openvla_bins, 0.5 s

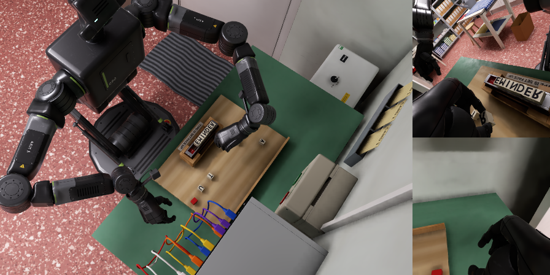R -121 251 1300, 47 17 86, 30 89 -33, 19, tips 15 23 124, 15 71 126, 6 43 74, -10 40 66, -22 39 60. L 63 20 1406, -10 39 92, 91 -32 24, 8, tips 15 -30 124, 15 -62 125, 7 -45 63, -10 -43 56, -22 -42 51. Base. Camera 2246, 3 -36 -93

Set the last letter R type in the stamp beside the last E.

128 128 128 128 128 128 51 128 128 128 128 128 128 128 128 128 128 128 128 128 128 128 98 130 125 125 151 195 0 128 128 128 128 128 128 128 128 128 128 128 128 128 128 128 128 128 128
